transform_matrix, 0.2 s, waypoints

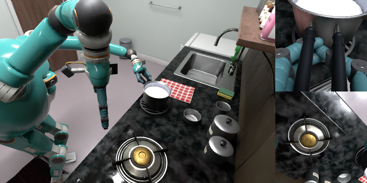R 401 -460 350, 0 0 -100, 0 100 0, 126, tips 0 -75 146, 12 74 147, -12 74 147. L 698 -57 92, 26 -84 -48, -95 -31 4, 0, tips 0 1 141, 12 -5 145, -12 -2 144. Camera 392 -801 670, 25 74 -63, 96 -26 7
right matrix: -1.000 -0.003 0.000 0.401 -0.003 1.000 -0.001 -0.460 0.000 -0.001 -1.000 0.350; gripper: 0.126; thumb: 0.000 -0.075 0.146; index: 0.012 0.074 0.147; middle: -0.012 0.074 0.147
left matrix: 0.184 -0.949 0.258 0.698 -0.442 -0.314 -0.840 -0.057 0.878 0.040 -0.477 0.092; gripper: 0.000; thumb: 0.000 0.001 0.141; index: 0.012 -0.005 0.145; middle: -0.012 -0.002 0.144

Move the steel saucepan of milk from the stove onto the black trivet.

right matrix: -1.000 -0.003 0.001 0.400 -0.003 1.000 -0.001 -0.459 -0.001 -0.001 -1.000 0.351
left matrix: 0.177 -0.949 0.260 0.697 -0.414 -0.312 -0.855 -0.057 0.893 0.044 -0.448 0.095; thumb: 0.000 -0.015 0.132; index: 0.012 0.012 0.137; middle: -0.012 0.010 0.137
